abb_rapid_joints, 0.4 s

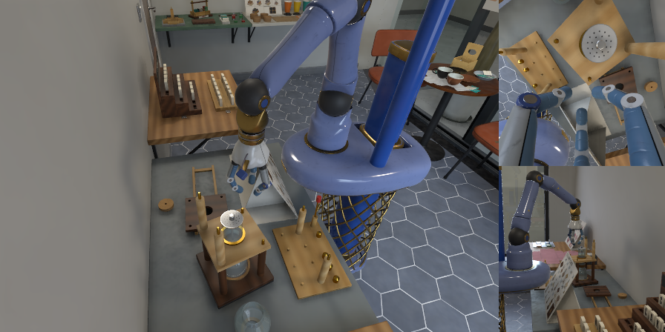R joints -57 19 -24 105 10 56 83, 404 262 297, 1 1 -100, 58 -81 0, 33, tips 0 -25 146, 22 13 146, -21 12 146. Torso joints 586. Base. Camera 522 784 815, -17 -75 -64, -98 20 2
MoveAbsJ [-57.4,19.2,-24.4,105.5,9.5,56.3,83.5], vmax, fine, tool0;
g_MoveTo 33.5;
Set_thumb [0.0,-24.6,146.4];
Set_index [21.7,12.6,146.5];
Set_middle [-21.3,12.1,146.4];
Set_torso [586.2];
Set_base [0.0,0.0,0.0];

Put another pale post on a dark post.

MoveAbsJ [-65.4,11.9,-21.9,127.0,6.8,41.7,93.2], vmax, fine, tool0;
g_MoveTo 33.6;
Set_thumb [0.0,-24.8,146.4];
Set_index [22.0,12.8,146.4];
Set_middle [-21.0,11.9,146.7];
